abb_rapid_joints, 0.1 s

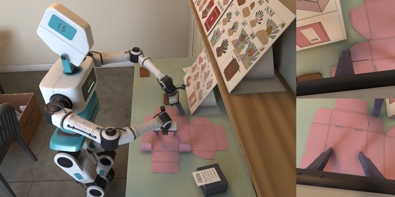R joints 81 22 -93 67 -71 63 -56, 552 -17 19, -3 48 -88, 100 7 0, 90. L joints 85 29 -99 75 -110 65 57, 640 181 16, 38 2 -93, 7 -100 0, 0. Torso joints 369. Base. Camera 671 -1124 1171, -15 77 -62, 99 14 -6
T_ROB_R: MoveAbsJ [80.7,21.8,-93.0,66.6,-71.4,62.8,-56.2], vmax, fine, tool0;
T_ROB_R: g_MoveTo 89.8;
T_ROB_L: MoveAbsJ [85.2,29.0,-99.1,75.2,-109.8,64.6,56.8], vmax, fine, tool0;
T_ROB_L: g_MoveTo 0.0;
Set_torso [368.8];
Set_base [0.0,0.0,0.0];

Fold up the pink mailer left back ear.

T_ROB_R: MoveAbsJ [79.6,21.2,-93.9,65.9,-72.3,61.9,-56.3], vmax, fine, tool0;
T_ROB_R: g_MoveTo 90.0;
T_ROB_L: MoveAbsJ [85.2,27.5,-98.8,73.7,-109.4,65.0,56.5], vmax, fine, tool0;
T_ROB_L: g_MoveTo 0.5;
Set_torso [367.5];
Set_base [0.1,0.1,0.0];
